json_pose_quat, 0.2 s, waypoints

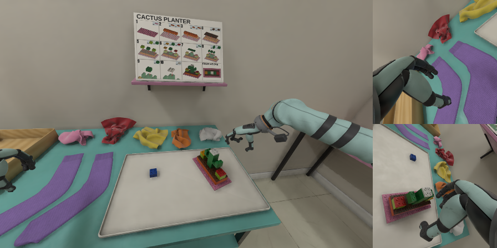R 523 -334 183, 0 0 -100, 68 73 1, 40, tips 13 3 98, 13 75 98, 5 36 63. L 521 335 187, 0 0 -100, -100 -8 0, 53, tips 13 -6 104, 18 -72 106, 3 -72 105. Base. Head -15 18. Camera 208 -24 502, 83 -24 -51, -25 -97 6
{"right": {"position": [0.523, -0.334, 0.183], "rotation": [0.001, 0.367, 0.930, 0.003], "gripper": 0.040, "thumb": [0.013, 0.003, 0.098], "index": [0.013, 0.075, 0.098], "middle": [0.005, 0.036, 0.063]}, "left": {"position": [0.521, 0.335, 0.187], "rotation": [0.000, -0.735, 0.678, 0.000], "gripper": 0.053, "thumb": [0.013, -0.006, 0.104], "index": [0.018, -0.072, 0.106], "middle": [0.003, -0.072, 0.105]}, "base": [0.000, 0.000, 0.000], "head": [-0.257, 0.310]}

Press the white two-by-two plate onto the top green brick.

{"right": {"position": [0.519, -0.339, 0.186], "rotation": [0.001, 0.343, 0.939, 0.003], "gripper": 0.039, "index": [0.012, 0.076, 0.099], "middle": [0.005, 0.036, 0.062]}, "left": {"position": [0.522, 0.336, 0.186], "rotation": [0.002, -0.736, 0.677, 0.000], "gripper": 0.052, "thumb": [0.013, -0.007, 0.105]}, "head": [-0.257, 0.311]}
